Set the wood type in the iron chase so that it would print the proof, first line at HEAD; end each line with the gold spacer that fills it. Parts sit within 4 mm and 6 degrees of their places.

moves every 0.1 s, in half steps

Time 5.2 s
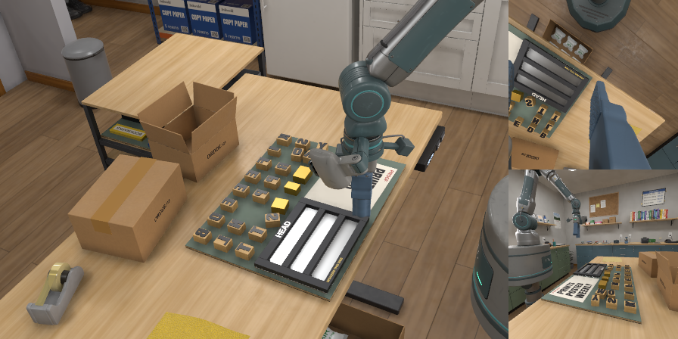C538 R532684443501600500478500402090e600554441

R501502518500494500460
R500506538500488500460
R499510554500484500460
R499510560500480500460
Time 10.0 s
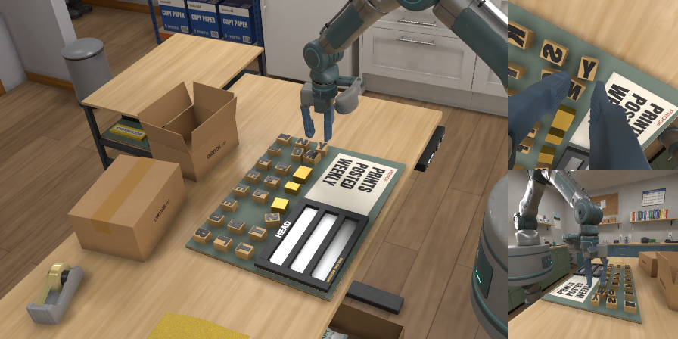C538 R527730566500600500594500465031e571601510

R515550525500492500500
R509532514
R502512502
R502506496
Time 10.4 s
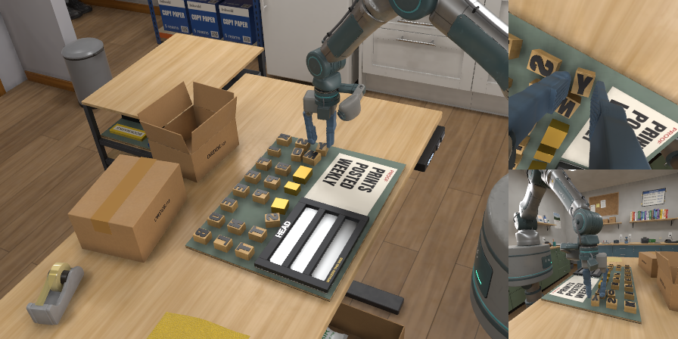C538 R528737569500600500595500468031e570608514

R502512496
R502522498
R500524498
R500516498
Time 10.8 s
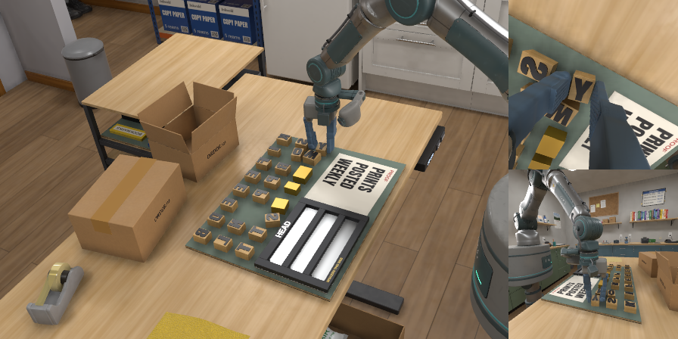C538 R528741569500600500595500468031e570611515

R502506498
R502500498
hold
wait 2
R502496498500500500489
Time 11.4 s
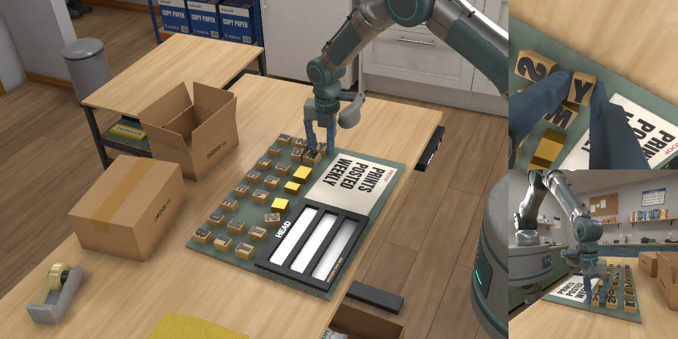C538 R528743569500600500595500468031e569611515

hold
hold
hold
R502488498
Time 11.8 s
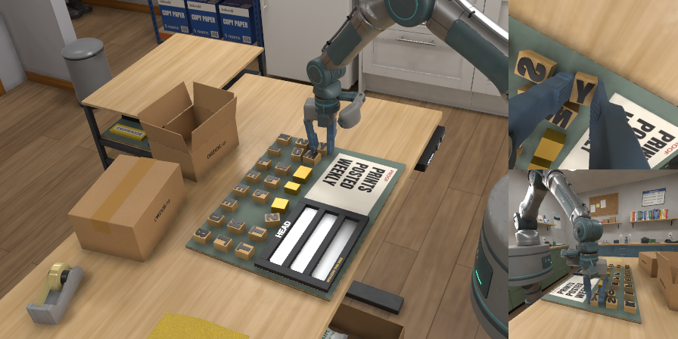C538 R528742569500600500595500468027e569611515

R502474498
R502462498502500500490
R502458496
R501464490500490500500
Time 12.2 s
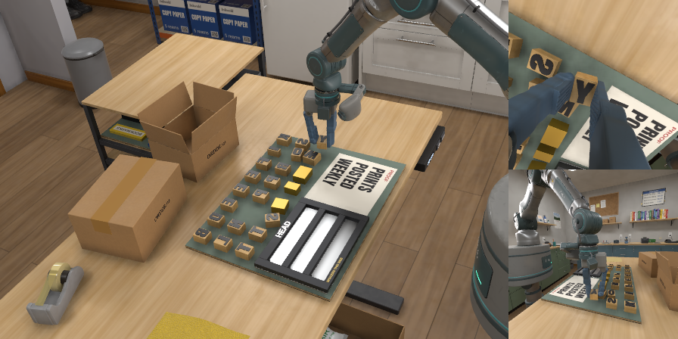C538 R528735569500600501595500469027e570607513

R507476478498474500500
R514484461500454498500
R519488449500438498500
R521490443500428500500
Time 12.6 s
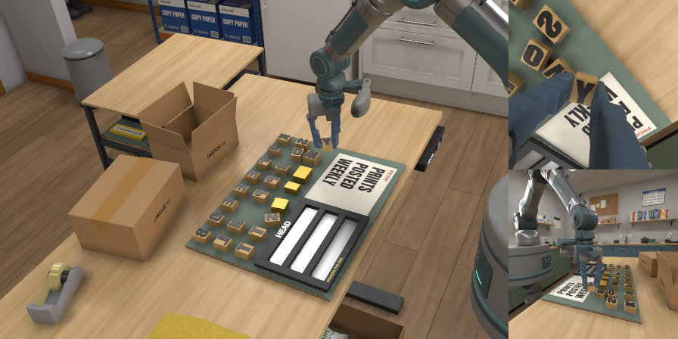C538 R531733561500600500600500505027e571600509

R521498443500426500500
R519502447500434500500
R514504457500450498500
R511508473500468498500
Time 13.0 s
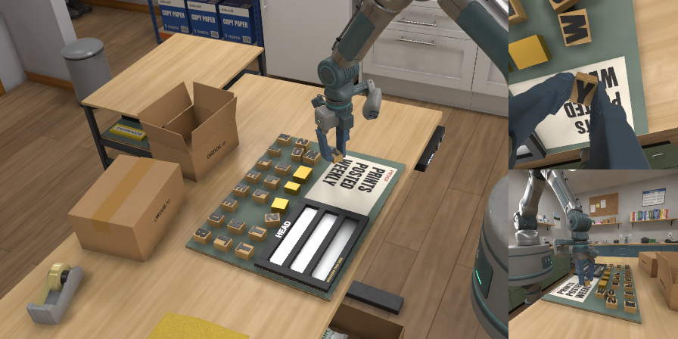C538 R534734551501600500588499547027e572595505

R505518490500486500500
R504528496
R502532498
R500526498
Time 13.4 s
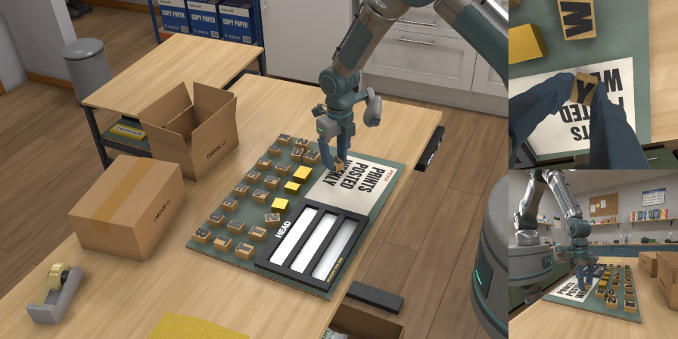C538 R534740550501600500587499550027e570598507

R500516498
R502508498
hold
hold
hold
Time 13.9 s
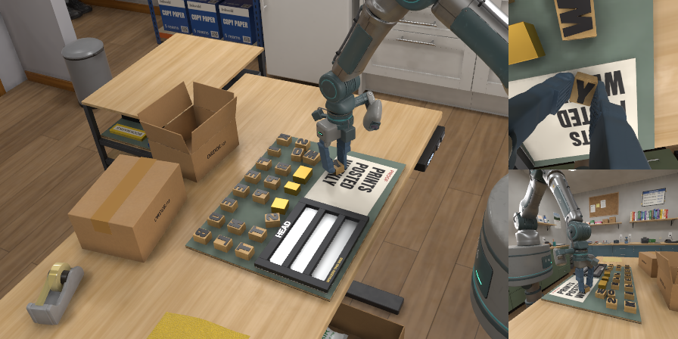C538 R534742550500600500587500550027e570600508

R502496498500500500513
hold
hold
hold
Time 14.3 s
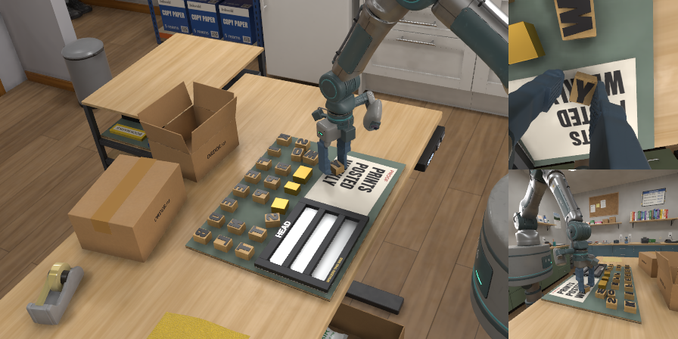C538 R534742550500600500587500550040e570600508

R500498498
hold
R502496498
R504490500
R504474500
R502452498
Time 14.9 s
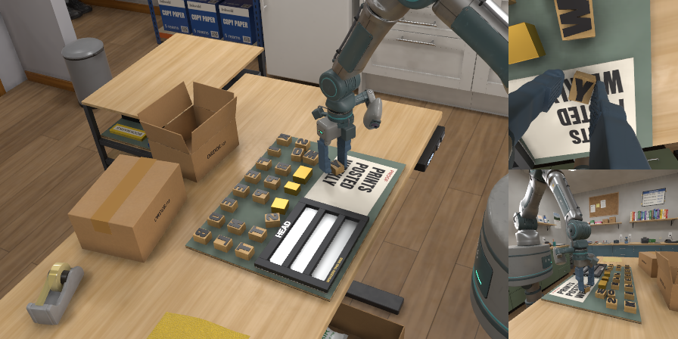C538 R535740551500600500587500550040e570599507

R498448498500512500500
R492466500500534500500
R486484503500556500500
R480490505500576500500
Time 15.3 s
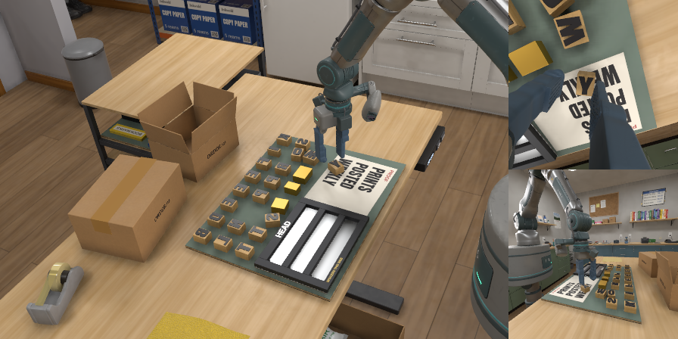C538 R533733551501600500596499529040e571595505

R476490505500588502500
R476494505500590502500
R476496505500590500500
R476498505500590500500
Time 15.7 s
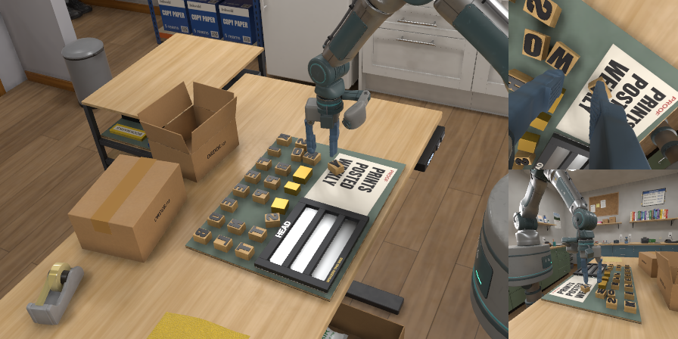C538 R528732553501600500593500465040e569597505

R476498505500592502500
R478496505500592502500
R478496505500590502500
R476498505500590502500
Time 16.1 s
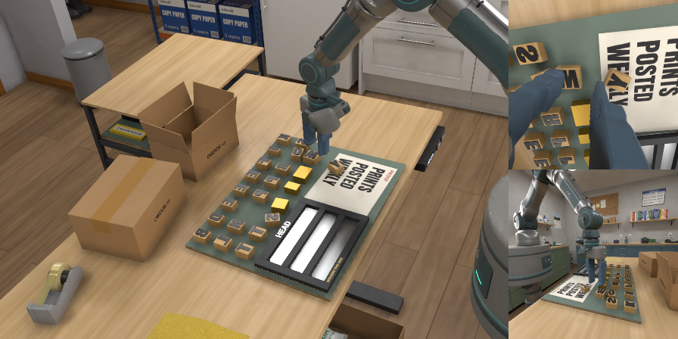C538 R522732555501600500551500414040e567599505

R476498505500592502500
R476496505500592500500
R476498505500590500500
R476500505500590502500
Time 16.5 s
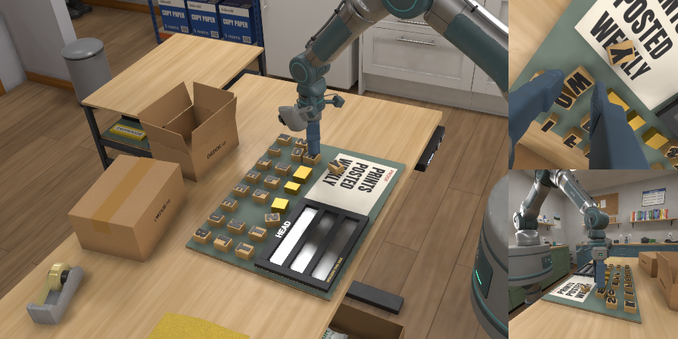C538 R517732556501600500486500401040e565603505

R480504505500580502500
R484508505502564502500
R492510500502540500500
R496502498500518500500
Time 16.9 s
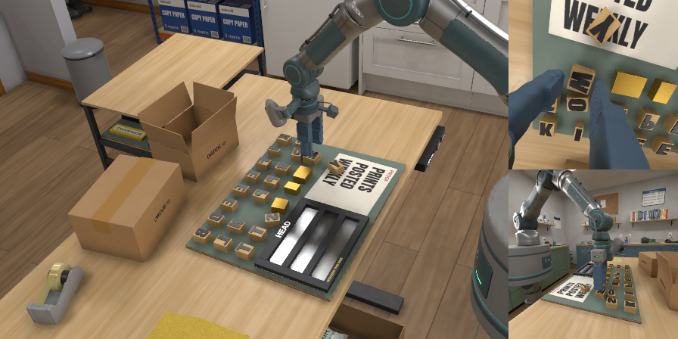C538 R513734557501600500442500419040e563606506

hold
hold
hold
R502512500
